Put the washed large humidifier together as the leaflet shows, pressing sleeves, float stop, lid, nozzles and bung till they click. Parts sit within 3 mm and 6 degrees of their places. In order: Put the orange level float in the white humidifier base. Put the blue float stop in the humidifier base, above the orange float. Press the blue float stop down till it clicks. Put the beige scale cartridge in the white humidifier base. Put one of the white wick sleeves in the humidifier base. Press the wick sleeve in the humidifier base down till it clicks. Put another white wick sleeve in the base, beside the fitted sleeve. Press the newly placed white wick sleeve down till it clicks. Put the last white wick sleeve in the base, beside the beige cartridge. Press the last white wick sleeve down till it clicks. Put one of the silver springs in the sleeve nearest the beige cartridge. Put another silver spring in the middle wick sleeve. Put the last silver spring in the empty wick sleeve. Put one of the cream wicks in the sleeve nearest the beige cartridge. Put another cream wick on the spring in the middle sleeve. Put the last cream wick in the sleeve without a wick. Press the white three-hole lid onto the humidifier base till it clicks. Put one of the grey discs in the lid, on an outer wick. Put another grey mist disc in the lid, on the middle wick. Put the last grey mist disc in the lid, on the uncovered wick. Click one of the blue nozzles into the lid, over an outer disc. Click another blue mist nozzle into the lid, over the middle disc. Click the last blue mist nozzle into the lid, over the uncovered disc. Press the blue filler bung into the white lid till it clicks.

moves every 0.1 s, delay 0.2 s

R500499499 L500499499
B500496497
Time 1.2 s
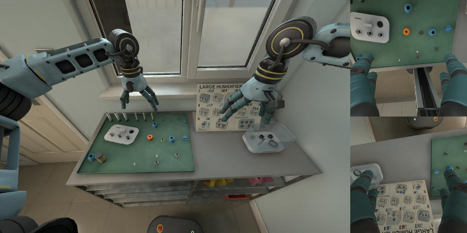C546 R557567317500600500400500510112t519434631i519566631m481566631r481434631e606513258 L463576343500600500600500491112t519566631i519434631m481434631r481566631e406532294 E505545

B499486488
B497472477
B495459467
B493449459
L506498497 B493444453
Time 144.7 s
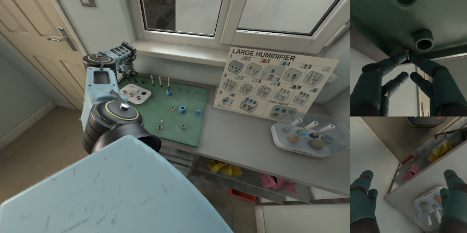C552 R605564245500600500442500581112t519434631i519566631m481566631r481434631e593511169 L412613435457583535437500422005t519508632i519487632m481493632r481510631e436552340 E554552

Lt500492497i500510497m500508496r500493496
Li500510497m500509496
Li500510497
hold
hold
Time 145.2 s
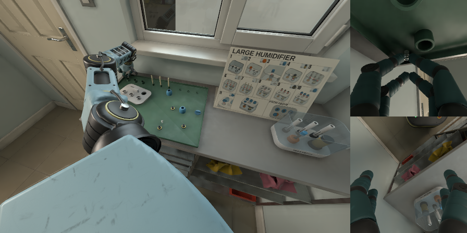C552 R605564245500600500442500581112t519434631i519566631m481566631r481434631e593511169 L413613435457583535437500422003t519506631i519487631m481495631r481508631e437553340 E554552

hold
hold
hold
L499499498
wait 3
L500489498
L500478497
L503465492500503500500
L506456484500507500500
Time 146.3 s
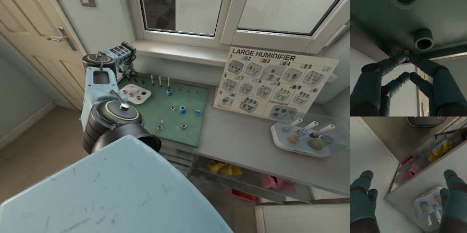C552 R605564245500600500442500581112t519434631i519566631m481566631r481434631e593511169 L412612435457583535437500422003t519506631i519487632m481496631r481508631e436552340 E554552

L509448475500511500500e461468471
L511444469500514500500
L511445468500514500500
L511451471500513500500
L509462478499510499500
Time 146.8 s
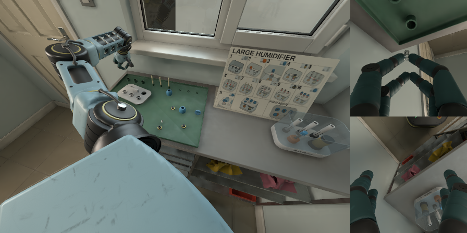C552 R605564245500600500442500581112t519434631i519566631m481566631r481434631e593511169 L416592428461583541428500431003t519506631i519487632m481496631r481508631e424541332 E554552

L506473484499507499500
L504484491
hold
hold
hold
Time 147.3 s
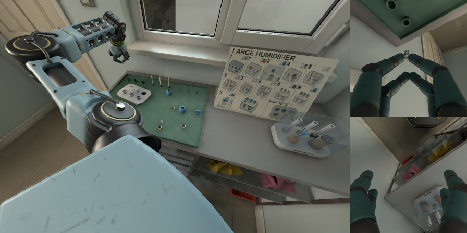C552 R605564245500600500442500581112t519434631i519566631m481566631r481434631e593511169 L419580421466583545420500439003t519506631i519487632m481496631r481508631e416534322 E554552

L499498498
R500496498e500495500 L499495498e500498500
R500488498e500488500 L499488498e500491500
R500479498e500479501 L500479499e500482501
R500471498e499473501 L500471499e501475501
R500468499e499471501 L500467498t500495498i500511495e501473501
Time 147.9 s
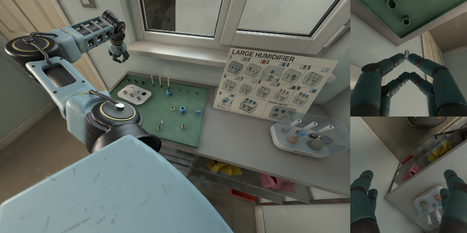C552 R605564245500600500442500581112t519434631i519566631m481566631r481434631e593512169 L419579420467583545420500439003t519506631i519487632m481496631r481508631e416535322 E554552

R500470499e499472501 L500468498e501473501
R499472499e500474501 L500471498e500474501
R499473498e500474501 L500472499e501474501
R500474498e500474500 L500474499e500475501
R500474498e500473501 L500473499e500474501
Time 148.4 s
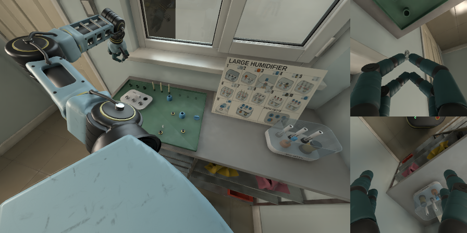C552 R605562245500600500442500581112t519434631i519566631m481566631r481434631e593511169 L419578420467583545420500440003t519507631i519487631m481496631r481508631e416535322 E554552

R500474498e501473501 L499473498e500473500
R499476498e501473501 L500474498e500472500
R500481499e502477501 L500480498e500476500
hold
hold
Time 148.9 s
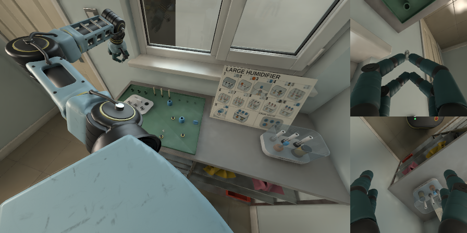C552 R605563245500600500442500581112t519434631i519566631m481566631r481434631e593512169 L419578420467583545420500439003t519507631i519487631m481496631r481508631e416536322 E554552

hold
R499499498
hold
L499498498
hold
B503496500
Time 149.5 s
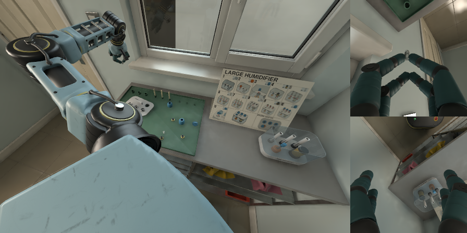C552 R605564245500600500442500581112t519434631i519566631m481566631r481434631e593511169 L419580420467583544420500439003t519507631i519487631m481496631r481508631e416535322 E554552

B509485499
R502500498 B517471499
B523460498
B528453498
B528452498
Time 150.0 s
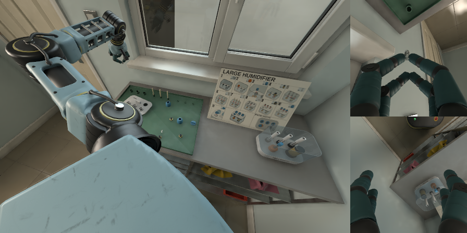C552 R606564244500600500442501581112t519434631i519566631m481566631r481434631e596511167 L420581420467583544420501440003t519507631i519487631m481496631r481508631e419535320 E554552

B525457498
B519468498
B511482499
hold
hold
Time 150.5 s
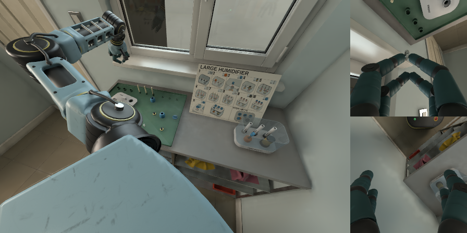C552 R604565245499600500442499581112t519434631i519566631m481566631r481434631e591511170 L418579421466583545420500439003t519507631i519487631m481496631r481508631e413535323 E554552

hold
hold
hold
hold
hold
